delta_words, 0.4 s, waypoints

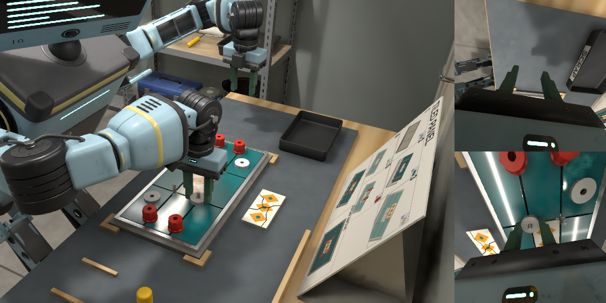R -39 617 751, 0 100 0, -92 0 39, 34. L 65 544 1142, 1 100 0, 86 -1 -51, 47. Base. Camera 666, 2 55 83, 100 -4 0

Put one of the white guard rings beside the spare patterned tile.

R down 1 open 12 L right 0
